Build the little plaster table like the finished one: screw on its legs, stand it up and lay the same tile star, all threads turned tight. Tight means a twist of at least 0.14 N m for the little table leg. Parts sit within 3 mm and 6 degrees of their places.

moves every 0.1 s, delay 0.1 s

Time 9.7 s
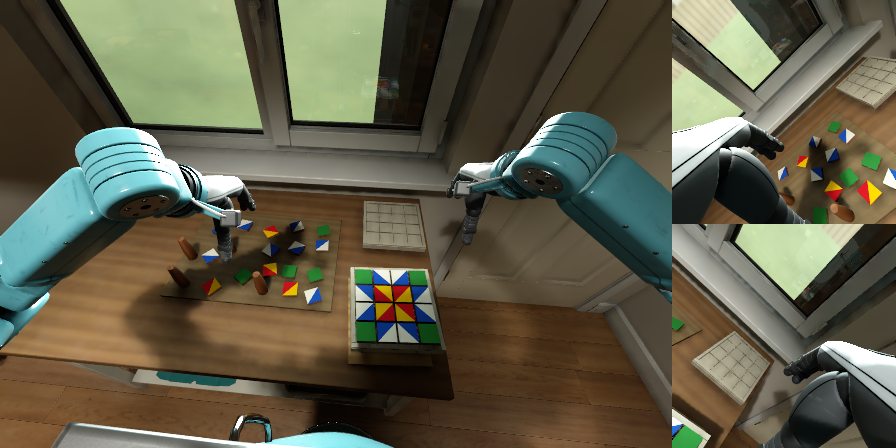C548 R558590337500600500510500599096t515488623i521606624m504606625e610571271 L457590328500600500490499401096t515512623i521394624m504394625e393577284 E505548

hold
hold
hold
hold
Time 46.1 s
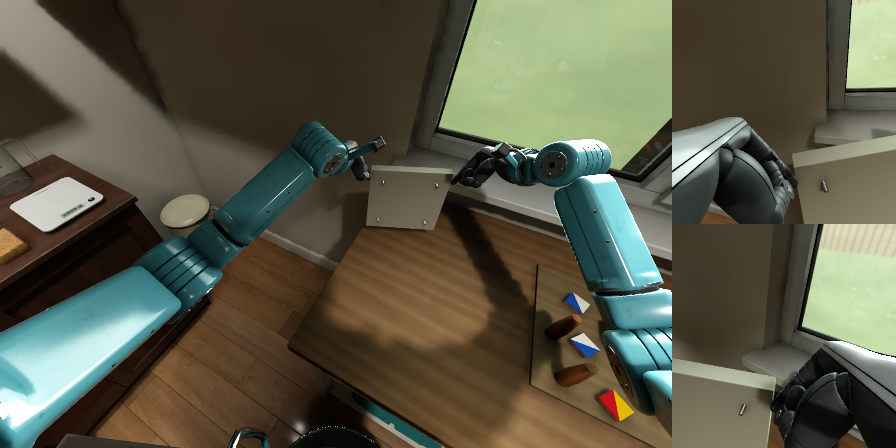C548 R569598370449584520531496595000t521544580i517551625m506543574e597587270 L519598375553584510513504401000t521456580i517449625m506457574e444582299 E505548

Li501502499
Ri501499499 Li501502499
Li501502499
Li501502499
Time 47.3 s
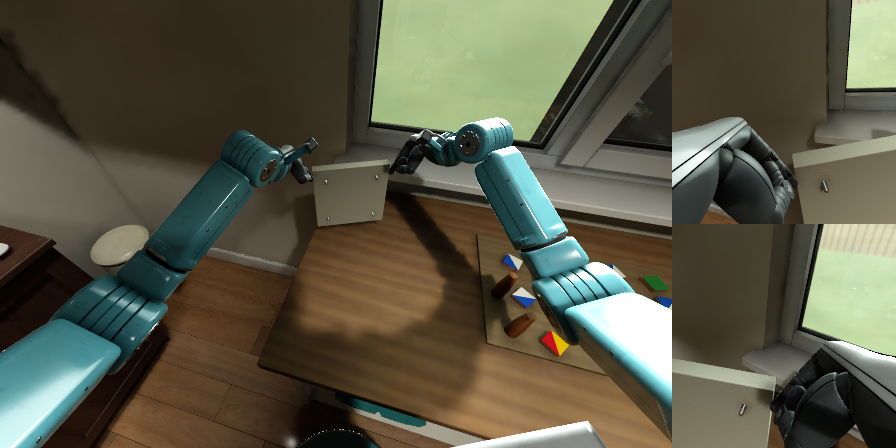C548 R525598384446584504502496600000t521544580i517551625m506543574e581587297 L475598374548584525542504409000t521456580i517449625m506457574e427582279 E488548

E359497
E370497
E392497
E425498
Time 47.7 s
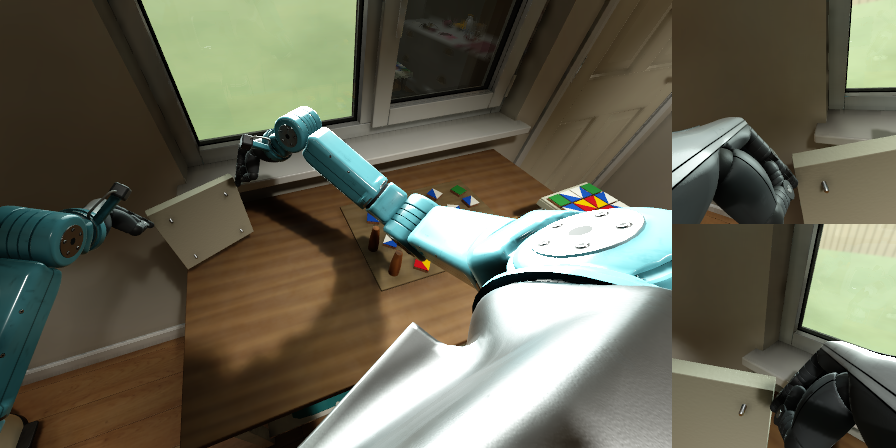C547 R435598372453584473446496584000t521544580i517551625m506543574e530587331 L399599336525584548586504448000t521456580i517449625m506457574e412583230 E454547

Li501502499
Li501502499
Li501502499
Li501502499
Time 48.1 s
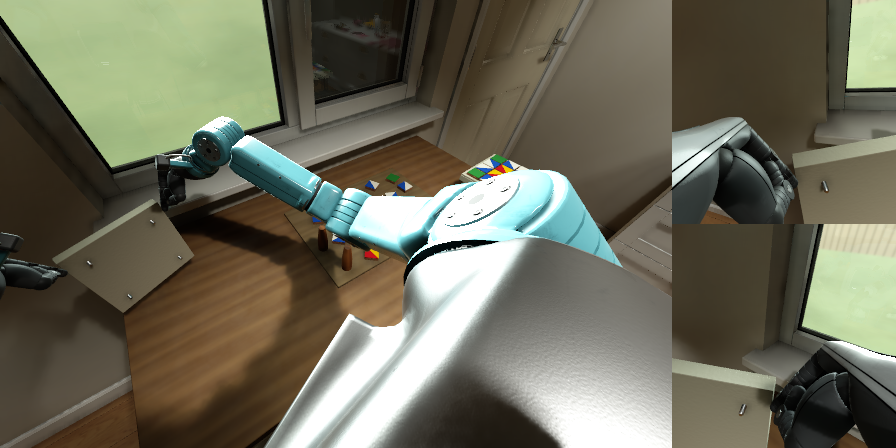C547 R409598357459584464430496572000t521544580i517551625m506543574e510588335 L381599315516584552594504466000t521456580i517449625m506457574e414583213 E443547

Li501502499
Li501502499
Li501502499
R500498491 L512497507i501502499
R510498491 L522497506i501502499
R520499491498498500500 L533497506501502499500i501502499
R529499491 L542497506i501502499
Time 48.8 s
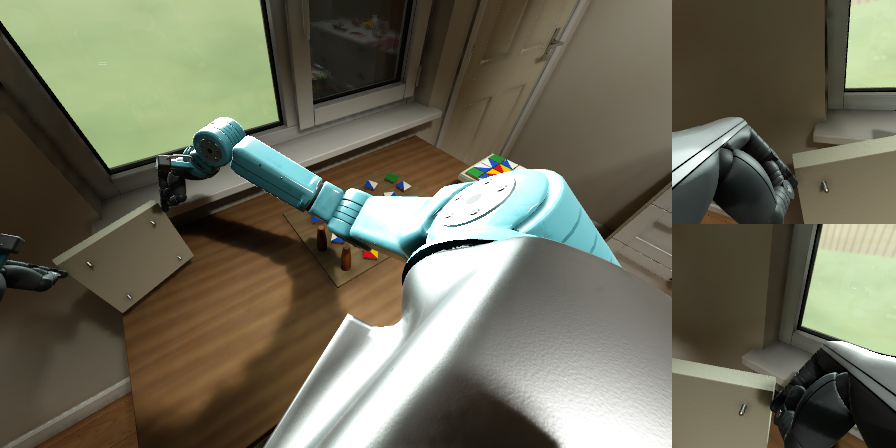C547 R411598357459584464430496571000t521544580i517551625m506543574e512588336 L383599314515584552594503466000t521456580i517449625m506457574e415584213 E443547

R534498491 L546497507501502498500i501502499
R536499491 L548498507i501502499
R536499491498498500500 L549498506i501502499
R537499491 L550498506i501502499
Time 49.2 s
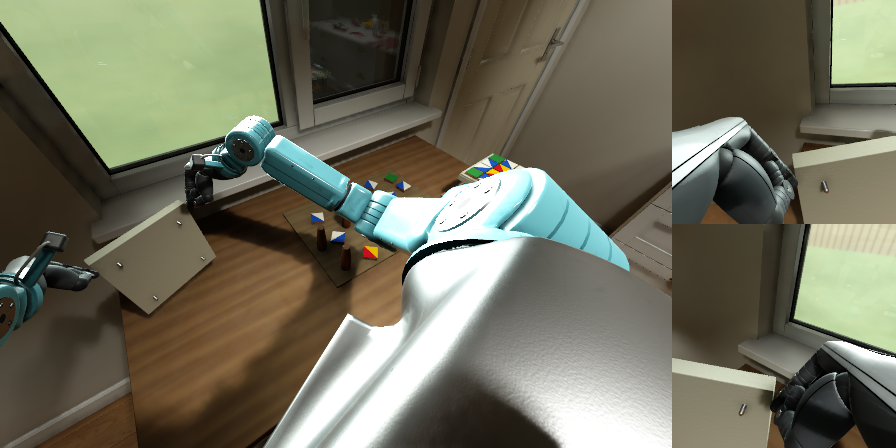C547 R425598356459584464430497571000t521544580i517551625m506543574e525590337 L398599314516584551594502467000t521456580i517449625m506457574e419588213 E443547

R537499491497498500500 L550497506501502498500i501502499e514507508
R537499491 L550497506e512504509
R537499490498497500500 L549497506501503498500e507500509
R537500490498497500500 L550498506501503498500e501495509
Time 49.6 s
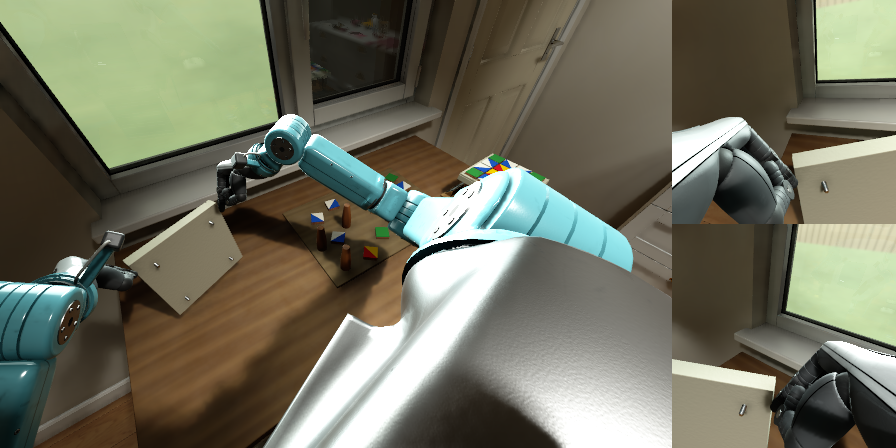C547 R442598356460584463430499572000t521544580i517551625m506543574e542590337 L415599314517585551594501467000t521456580i517449625m506457574e424592215 E443547

R537500490 L550497506i501502499e498490511
R537500490498498500500 L550497506501502498500i501502499e498488513
R537500490 L550497505i501502499e499487515
R537500490 L550498505i501502499e500486517
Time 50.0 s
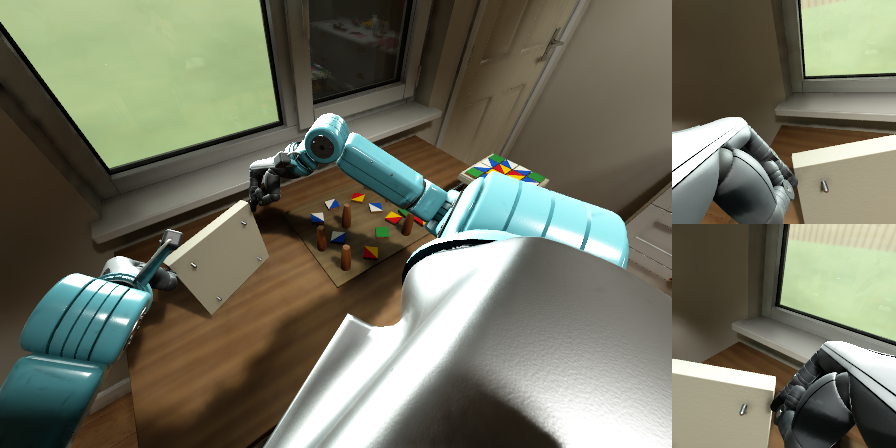C547 R459598356461584463430499572000t521544580i517552626m506543574e558588334 L432599313517585550594500467000t521456580i517449625m506457574e423589218 E443547

R537500490 L549498505i501503499e502485520
R537500490i501497499 L549497505e505483522
R532505490 L545503505e505484520
R523516490 L536514505e503486514
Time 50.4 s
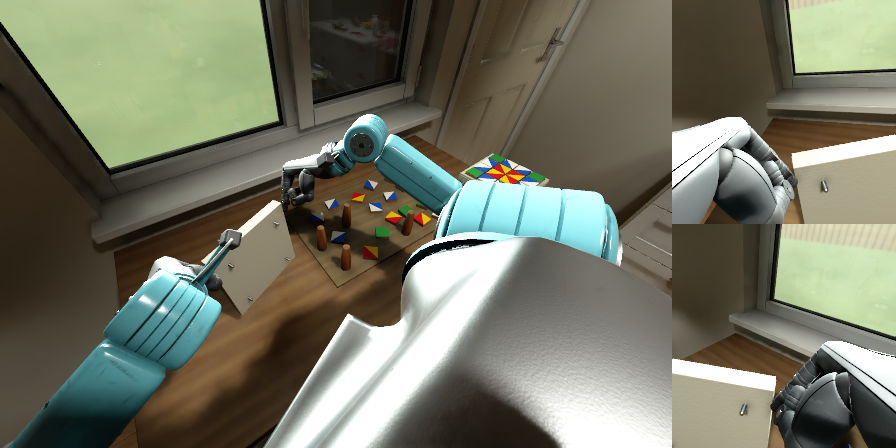C547 R476598355461585463430500572000t521544580i517552626m506543574e571588325 L449598313518585550594500467000t521456580i517449625m506457574e423583225 E443547

R511525490497497500500 L524522505i501503498e501493507
R501525491i501496499 L514522506e502500502
R496520491 L508518507i501504498
R494516492i502495498 L506514507i501504498
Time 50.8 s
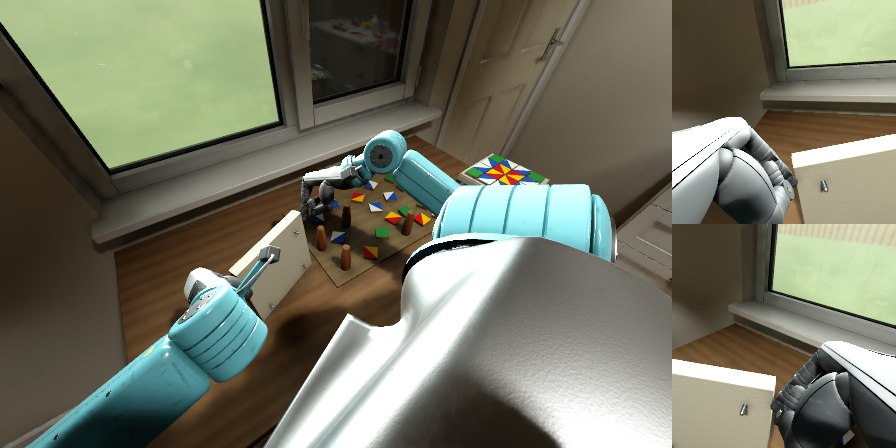C547 R484606355462584462430501571000t521544580i516553626m506543574e576591317 L457607313518585550594500467000t521456580i517449625m506457574e423580228 E443547

R493512491i502493498 L506509506
Ri502491497 L505508505i501501499
R494507489i502492497 Li500499500
Ri502492497 Li500499500
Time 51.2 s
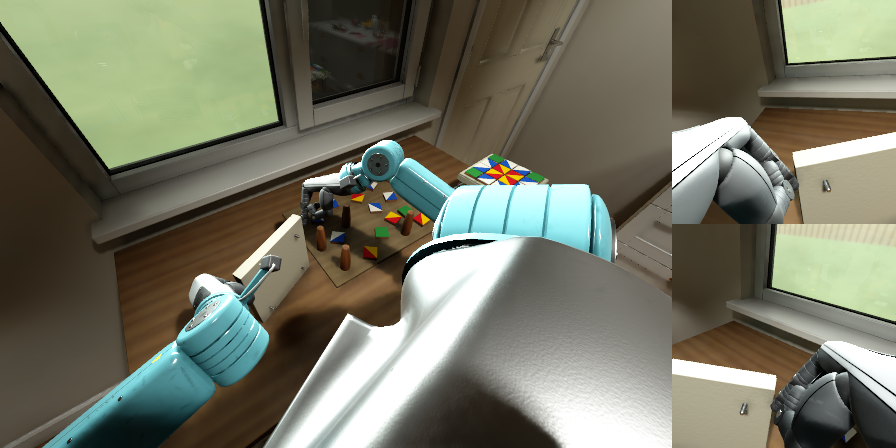C547 R483610356462584463430500572000t521544580i517552626m506543574e575592317 L456611313518585550594500467000t521456580i517453624m506457574e423581227 E443547

hold
Ri501495498 Li500498500
R493504489i501497498 L506502507i500497500
R488504494 L500502512i500497500
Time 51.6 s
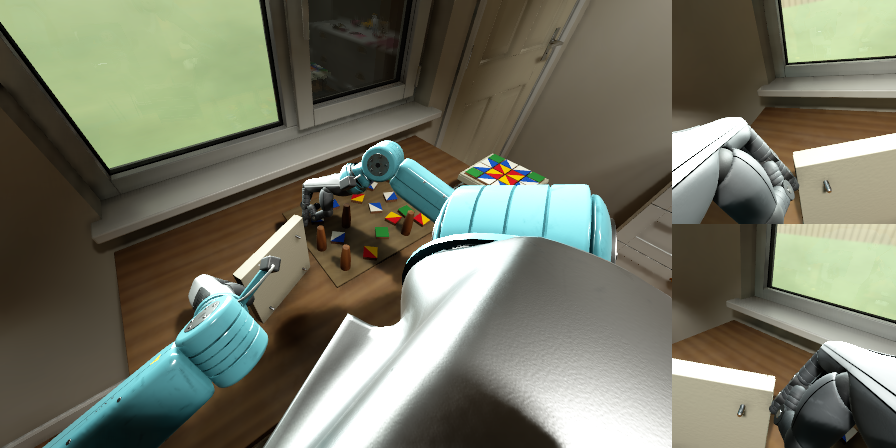C547 R484610356462584463430500571000t521544580i517548624m506543574e575592317 L456611313518585550594500466000t521456580i517453624m506457574e423581227 E443547

R481504500i501498499e486504510 L493502518i500496501
R473507504i501498499 L485505522i500495501
R468510507i501499499 L481509524i500495501e498495503
R465515509 L477514526e499495503
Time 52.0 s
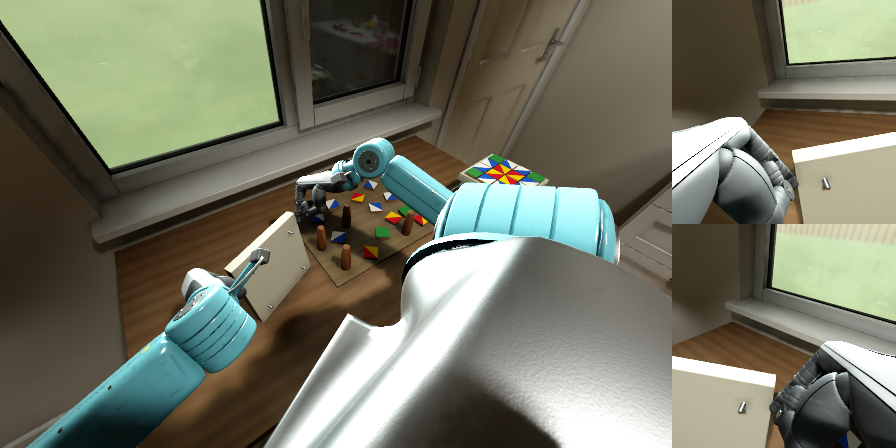C547 R478611360462584462430500571000t521544580i517549625m506543574e570592321 L451611317518585550594500467000t521456580i517450625m506457574e422580227 E443547

R462519511i501499499 L475517527e501496504
R461524511i501498499 L475522527e504499505
R463527511 L476525525i501501499e507501506
R466530508i501499499 L480528522i501502499e510503507
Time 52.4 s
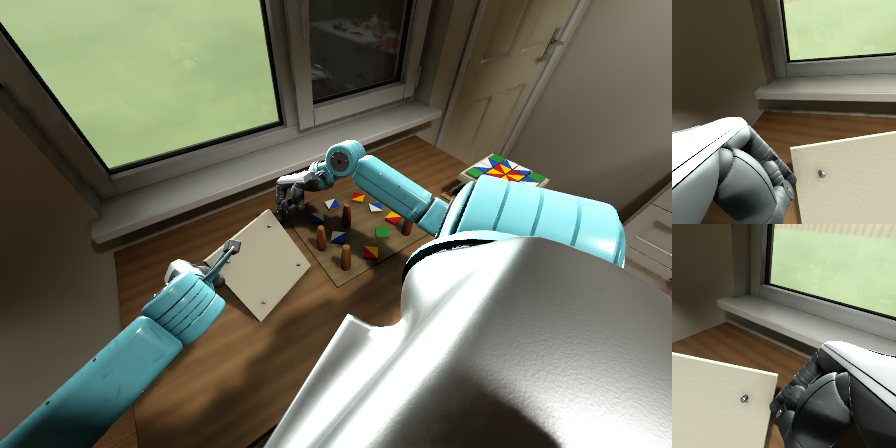C547 R465617368463584461429501571000t521544580i517550625m506543574e558593329 L437618326518585550594499467000t521456580i516445626m506457574e422578227 E443547

R470534506i501499499 L484532520i501502499e514504508
R475538503 L489535517i501503499
R480538500i501500499 L495535514i501504498
R486535496 L500532510
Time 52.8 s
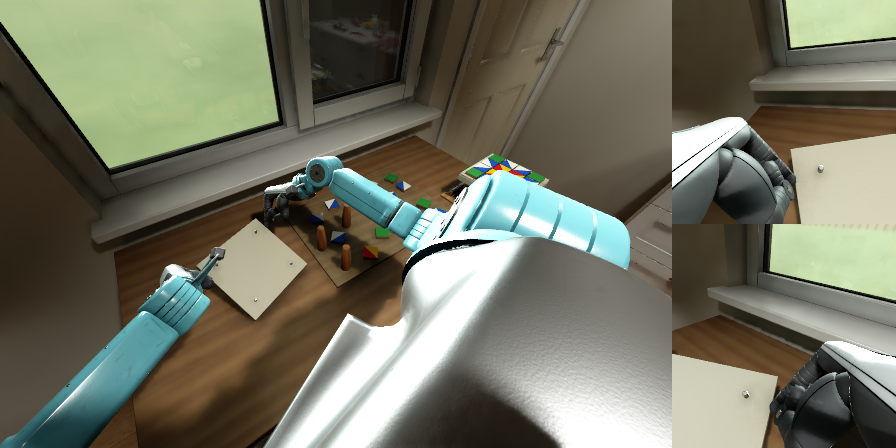C547 R455631374463584461429501571000t521544580i517549625m506543574e546596330 L427632332518585550594499467000t521456580i516445626m506457574e426580229 E443547

R490530494 L505527508i501505498
R492525494i501501500 L507522507i501505498
R493521493i501501500 L508518507i501505498
R494513493 L509509507i501505498
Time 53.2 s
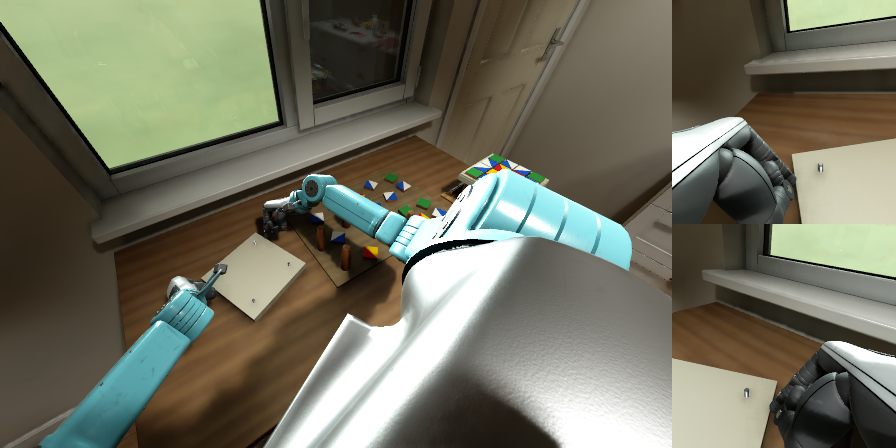C547 R452644376463584461429501571000t521544580i517549625m506543574e540599328 L424645333518585550594499467000t521456580i516448626m506457574e432584231 E443547

L511507507
Ri500504501 Li501501499
Ri500504501
Ri500505501 L511501507i500499500
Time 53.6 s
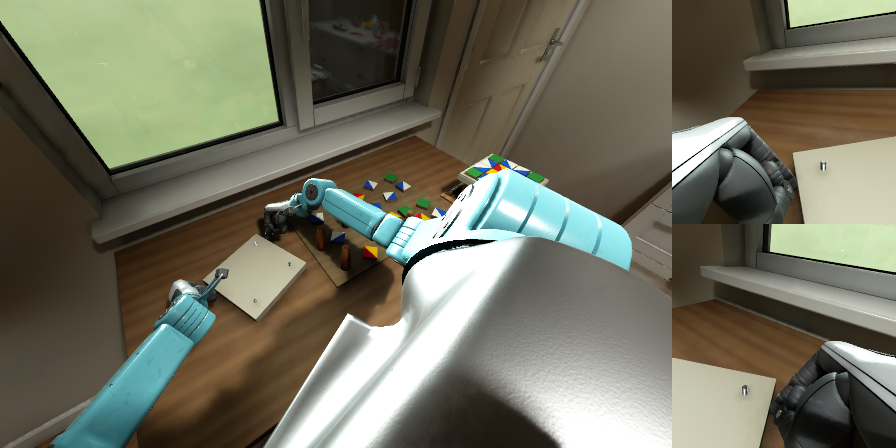C547 R452646376462584462429500571000t521544580i518547624m506543574e539599328 L423647334518585550594500467000t521456580i517453624m506457574e433584232 E443547

Ri500506501 Li500498500
Ri499506501
Ri499506501 Li500497500
Ri499506501 Li500497500
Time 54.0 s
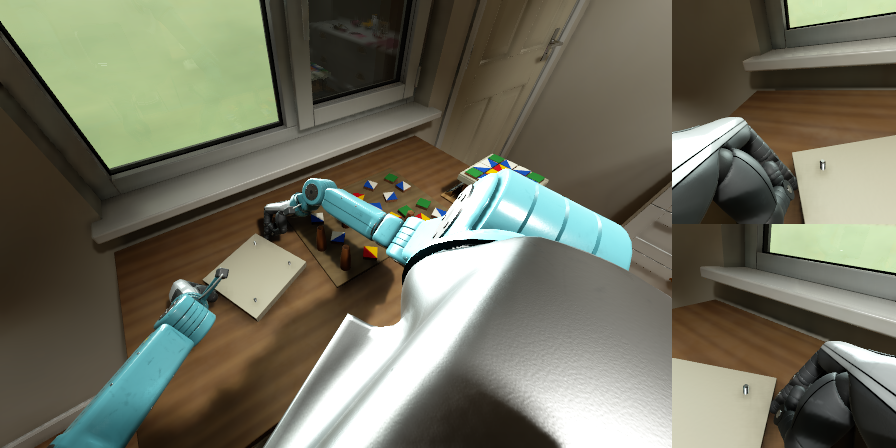C547 R452646376462584462429500571000t521544580i517549625m506543574e539599328 L423647334518585550594500467000t521456580i517452624m506457574e433584232 E443547

Li500497500
Ri500505501 Li500497500
Li500496500
hold
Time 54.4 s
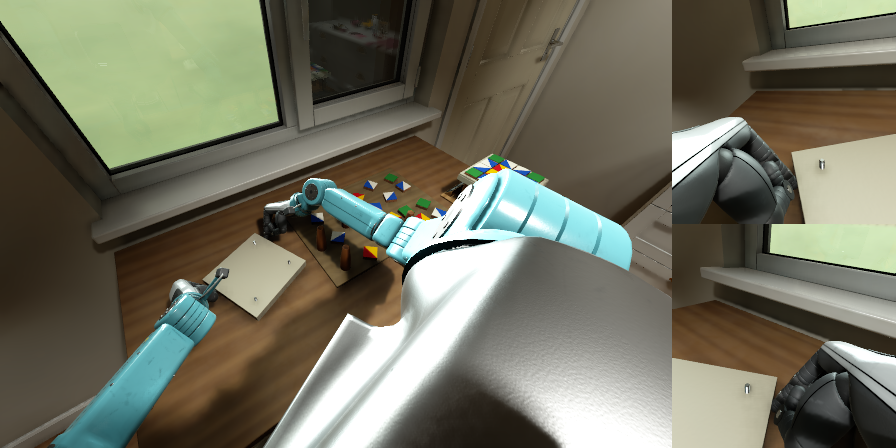C547 R452646376462584462429500571000t521544580i517551625m506543574e539599328 L424647334518585550594500467000t521456580i517451625m506457574e433584232 E443547

Ri500504500
Ri500503500 Li500496500
Ri500503500
Ri500502500 Li500497500
Ri500502500 Li500497500
hold
Ri500501500
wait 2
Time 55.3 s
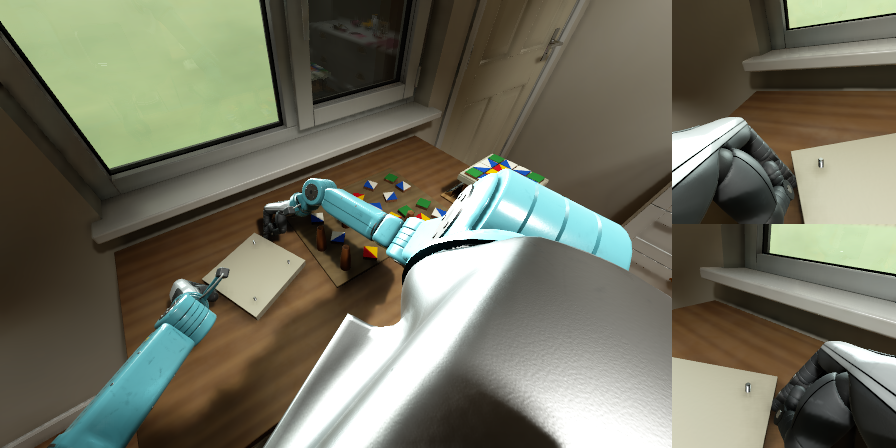C547 R451646376462584462430500571000t521544580i517552626m506543574e539599328 L424647334518584550594500467000t521456580i517449625m506457574e433584232 E443547

Ri500501500
hold
Ri500501500
hold
Ri500501500 Li501498500
Li501499500
Ri500501500
Ri500501500
R496506492 L508502505i500499500
R498506495 L507502502
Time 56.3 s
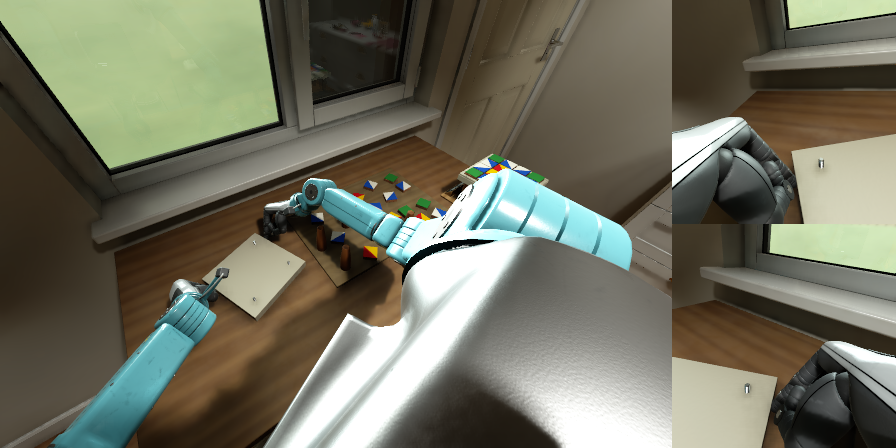C547 R452646376462584462429500571000t521544580i517550625m506543574e539599328 L424647334518585550594500467000t521456580i517449625m506457574e433584232 E443547

R500506500 L504502498i500499500
R504504506i500502500 L499502492e489501491
R505495508i500503500 L497496490
R504483506 L497488493i500499500
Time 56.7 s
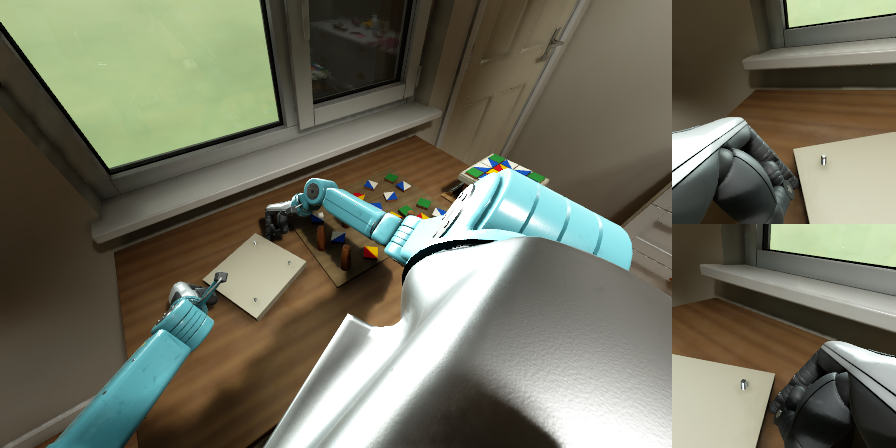C547 R453647377462584460429501570000t521544580i517548624m506543574e538599329 L424647332519584551594499465000t521456580i517451625m506457574e431585230 E443547

R504477506i500502501 L499487498i500499500
R507477510i500501501 Li500499500
R507482511i499500500 Li500499500
Ri500499500 Li500499500
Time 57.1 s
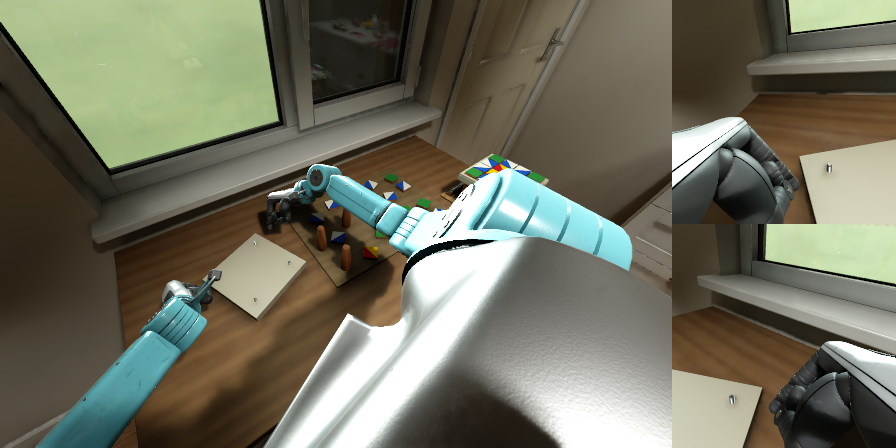C547 R455638381462584460429501570000t521544580i518548625m506543574e540596331 L423643331520584551594499465000t521456580i518454624m506457574e427584227 E443547

L500500500i500499500
Li500499500
R500500500 Li500499500
Ri500501500
Rt500501508i499509503m500500504 Li499500500
Rt498492529i499528505m499501520
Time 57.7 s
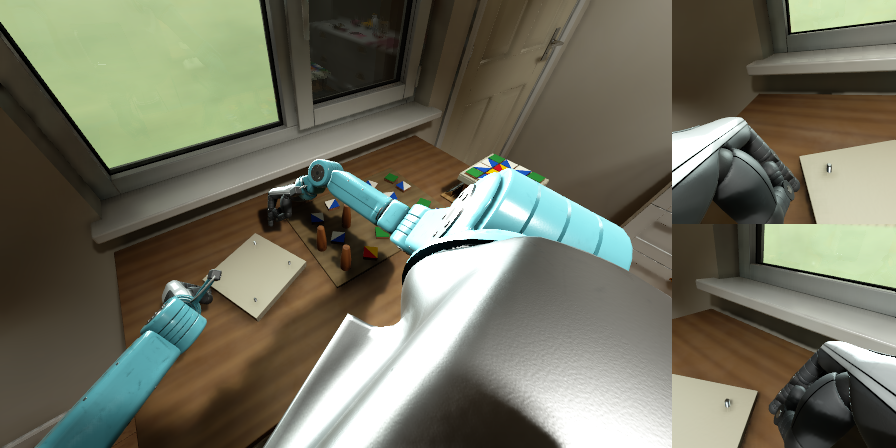C547 R456637382462584460428501570000t521544580i518548624m506543574e541595332 L423643331520584551594499465000t521456580i518455624m506457574e427584227 E443547

Rt496468542i501540503m498522541 Li500498501
Rt495449532i503545497m498555543 Li500498501
Rt497456514i505532495m499553527 Li500498501
Rt499473500i503517496m500539508
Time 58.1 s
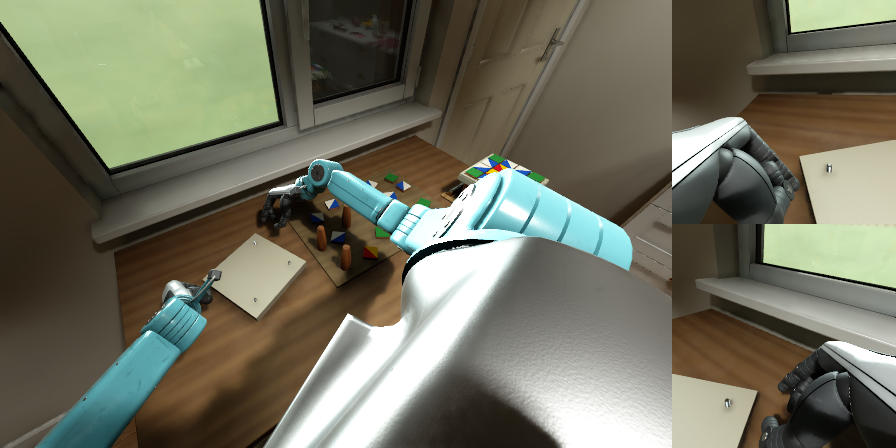C547 R456637382462584460428501570047t517515623i518589628m504566618e541595332 L423643331520584551594499465000t521456580i518454624m506457574e427584228 E443547

Rt500489498m500518500
hold
hold
R504488498504497497500t500506501i500498501m500497500 L503493494504502500500
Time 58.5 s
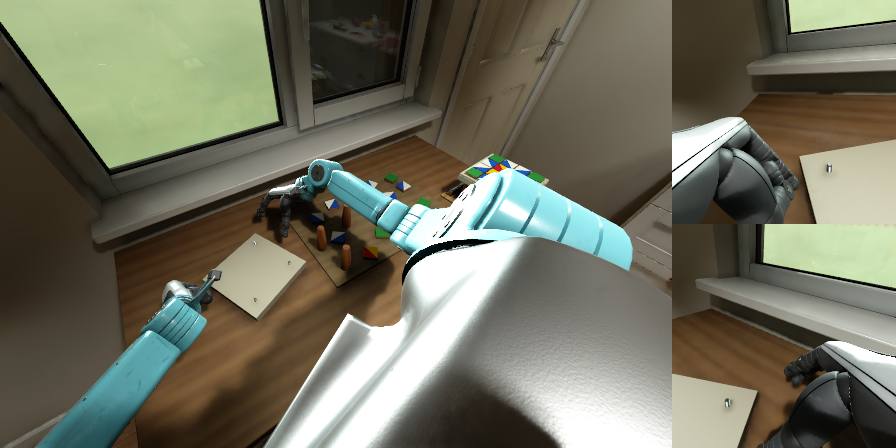C547 R456637382462584460428501570096t516488623i521606624m504606625e541595332 L423643331520584551594499465000t521456580i518453624m506457574e427584228 E443547

R510475495508493494500t500511501i500492501m500491500 L508488486509504499500
R520466490512489491500t499512501i500489501m500487500 L518491475518506498500
R529465486514486490500t499512500i500488500m500488500 L527498474526509498500e495532449
R539470483515485489500t500512500i500489500m500488500 L524502496528511497500
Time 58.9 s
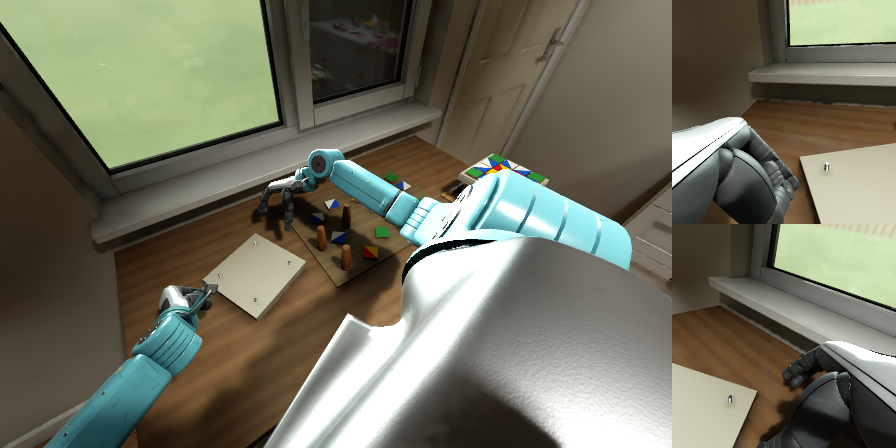C547 R460629380472590466423500563084t516498624i521597626m504598625e547591335 L427639326523576560592503461000t521456580i518452624m506457574e422589217 E443547

R544478480516485490500t500512500i500488500m500488500 L515504522526510496500
R547490480516485491500t500513500i500488500m500488500e546483490 L507510526518507497500
R546499480516485492500t500504500i500489500m500489500e542489482 L504517515509504498500
R537506483514487493500t500503500i500495500m500495500 L501515505504502499500
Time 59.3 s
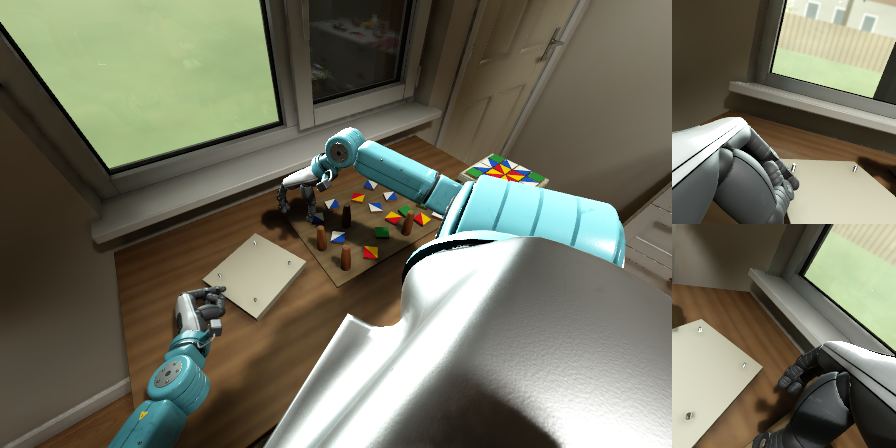C547 R478619373491598485411499546054t515513625i521582625m504582625e566583334 L434640330535550579586515452000t521456580i518452624m506457574e433600211 E443547

R526510488510491495500t500502500i500497500m500497500 L501510501e512503504
R514508494505495498500t500503500 L500507500e503500503
R505504498i500497500m500498500 L500506500e501500503
R501501500t501508499i500493499m500496500 L500508500e503500503
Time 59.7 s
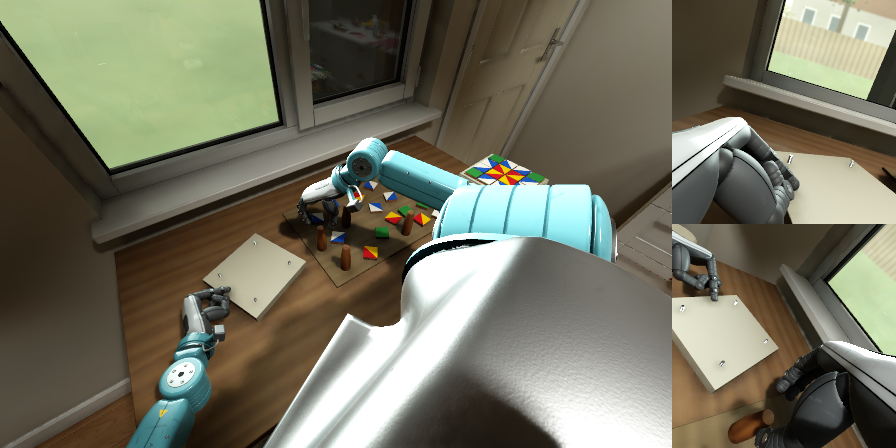C547 R490622368499600500406499533044t515517625i521576625m504576625e576582327 L435644332537547580586516451000t521456580i518453624m506457574e439602214 E443547

R500501501500500499500t500501500i501500500m500500501 L500510500i499498501e503500503
Rm500501500 L501510499
Ri500503500
L501510499
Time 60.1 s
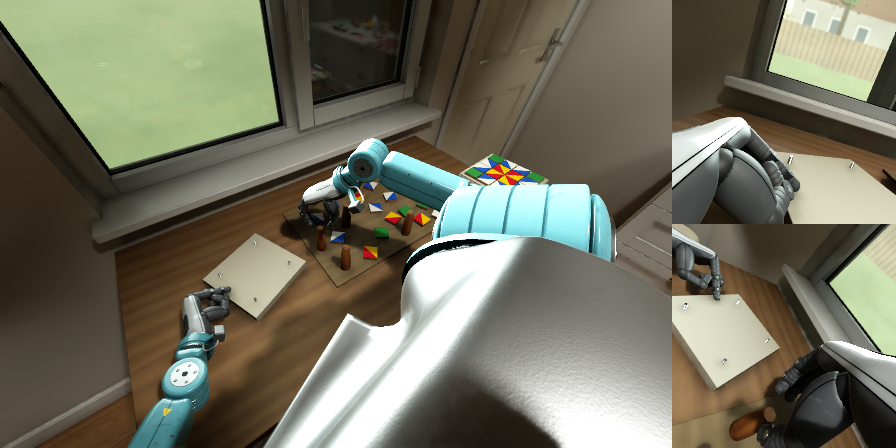C546 R490622368500600501405500532039t515520624i521574625m504575626e576582327 L434644332537546581586516451000t521456580i518455624m506457574e439602215 E443547

Li498496501
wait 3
R499502502
Li498495502
hold
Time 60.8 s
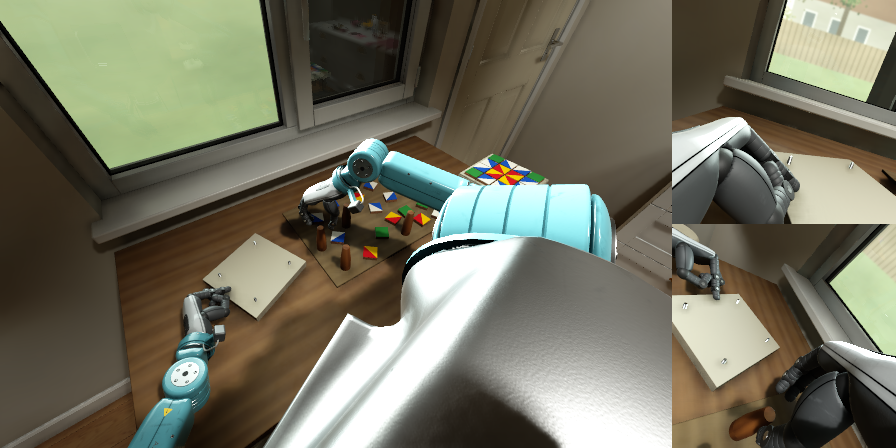C546 R490623368500600500405500532041t515519625i521575625m504575625e576582327 L434644332537546581586516451000t521456580i518455624m506457574e439602215 E443547

R499500501 Li498494502
Li498494502
R499501501
R499507501 Li498493502
R499517501
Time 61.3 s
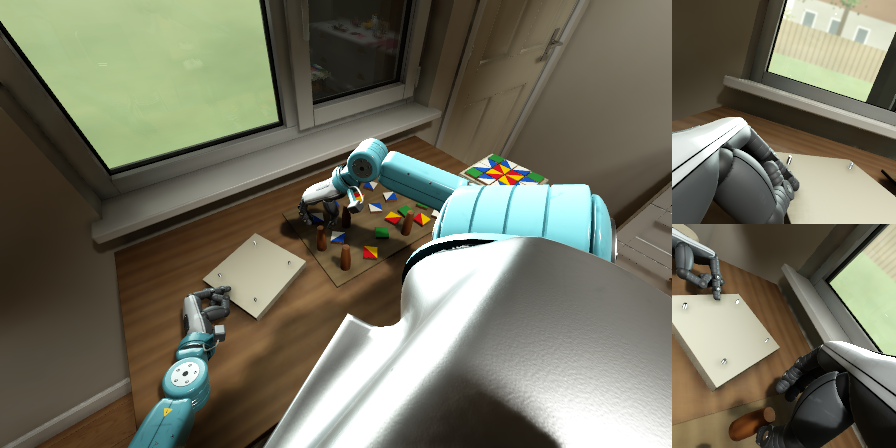C546 R490622368500600500405500532041t515519625i521575625m504575625e576582328 L434644332537546581586516451000t521456580i517453624m506457574e439602215 E443547

R500525501499501500500
R500528501 Li498493502
R499529500
R499527501
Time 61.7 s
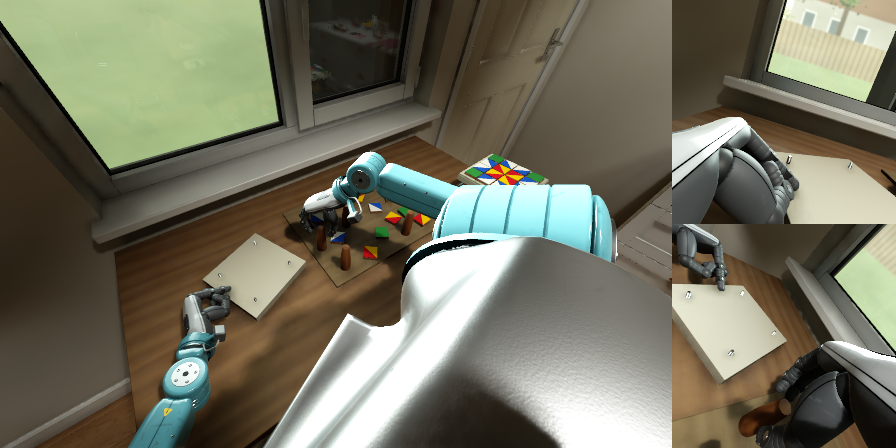C546 R490631368500600500406500533041t515519625i521575625m504575625e575585326 L435644332537546581586516451000t521456580i517453624m506457574e439602215 E443547

R499519501t500507500i500495500m500495500 Li498492502
R500509501t500512500i500490500m500489500
Rt500513500i500489500m500488500
Rt500502499i500497500m500498500 Li497492502
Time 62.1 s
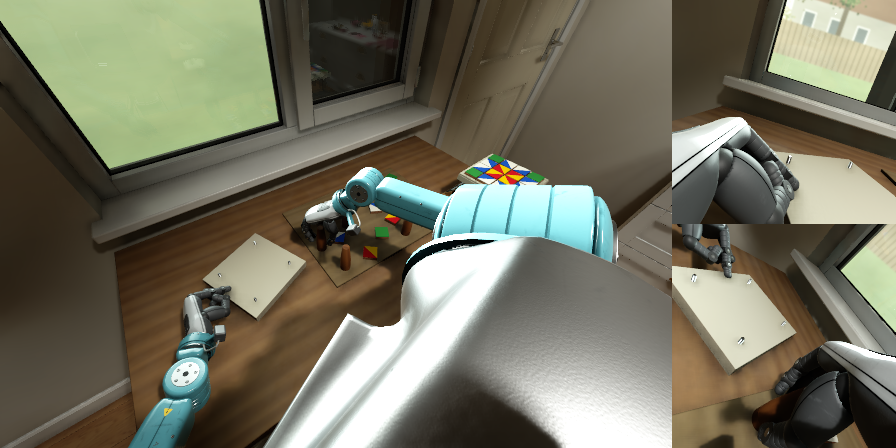C546 R490639368500600500406500533030t515525625i521570625m504570625e574587324 L435644332537546581586516451000t521456580i517453624m506457574e439602215 E443547

R499501501t500505498i500498499m500499499 Li497491502
Rt501513496i500495498m500497498
Rt501518495i500491497m500494498
Li497490503
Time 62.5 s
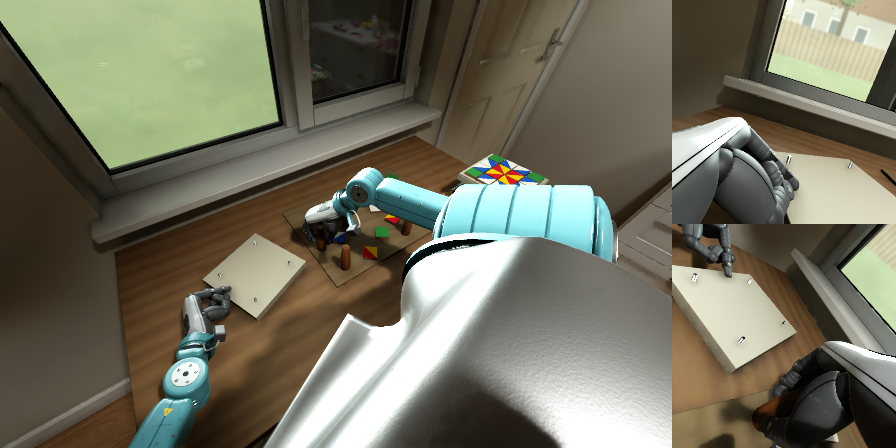C546 R490639368500600500406500533021t515530624i521565625m504567625e574587324 L435644332537546581586516451000t521456580i517453624m506457574e439602215 E443547

R498493501500499500500i499490497m500493497
R496479500500497500500t500509498i499494499m501494498
R483473495500488500500
R463477487500474500500 Li497490503
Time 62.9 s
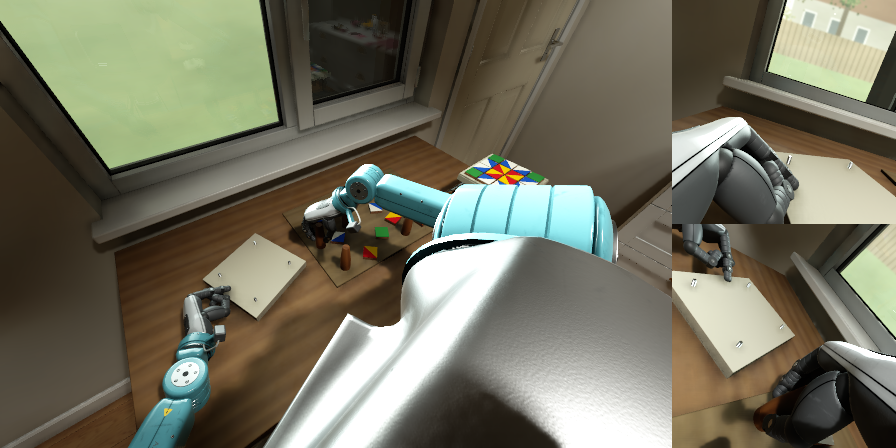C546 R490635368500600500405500532020t515531624i521565625m504566625e574586325 L435644332537546581586516451000t521456580i517452624m506457574e439602215 E443547

R448485481500464500500t501511497m500495499e458494535
R443490480499460500500t501513496i500494498m500495498e443504529
R441493479499459500500t501514496i500493498m500494498e431510521 Li497491502
R440494478500458500500t501516495i499491498e423510514
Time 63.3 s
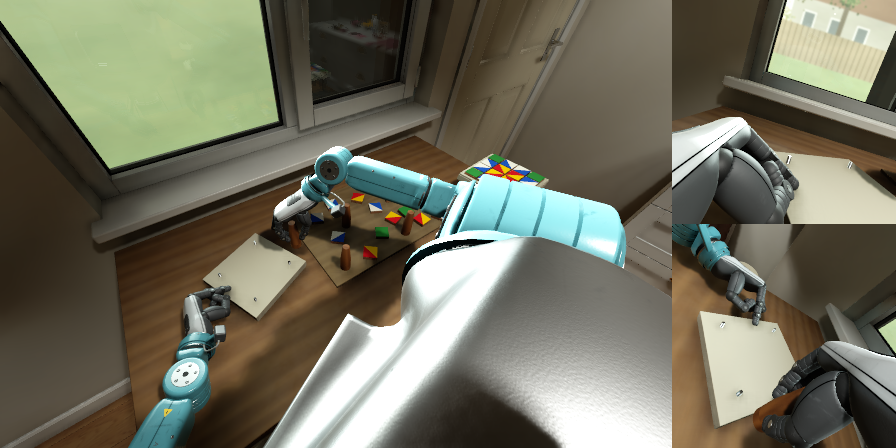C546 R471627361500600500401500486020t515530624i521564625m504566625e559583338 L435644332537546581586516451000t521456580i517452624m506457574e439602215 E443547

R439496478500458501500m501493498
R439498478500459501500t501517495i499491497m501492497
R441500479500460501500
R445502481500463500500
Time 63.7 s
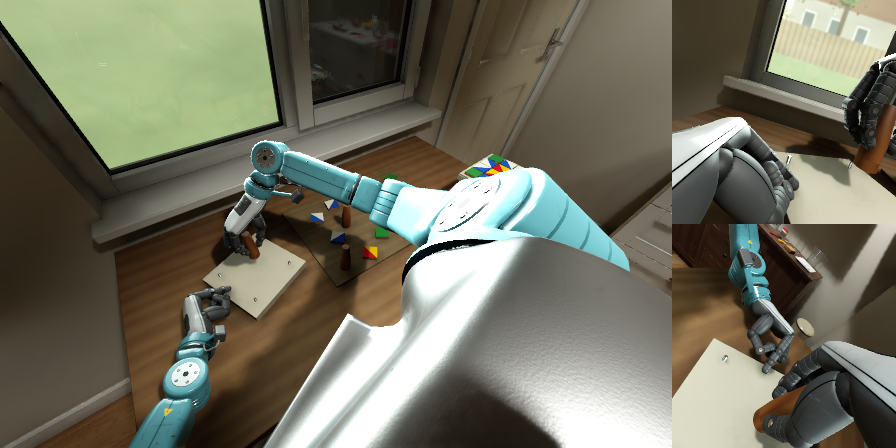C546 R446626351500600499426500432019t515531624i521564625m504566625e525586342 L435644332537546581586516451000t521456580i517453624m506457574e439602215 E443547

R456505485500470500500
R472512491501481501500
R486515497501490501500 Li497489503
R495510501
